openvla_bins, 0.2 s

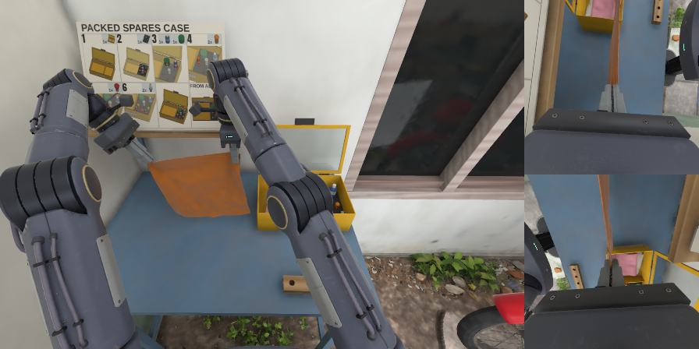R -76 -47 631, 0 75 67, 1 -67 75, 2. L -327 -46 630, 48 65 58, 0 67 -75, 2. Base. Head 0 41. Camera 697, 0 -75 -66

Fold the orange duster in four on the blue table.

129 128 127 128 128 128 0 129 128 128 128 128 128 13 128 128 128 128 128
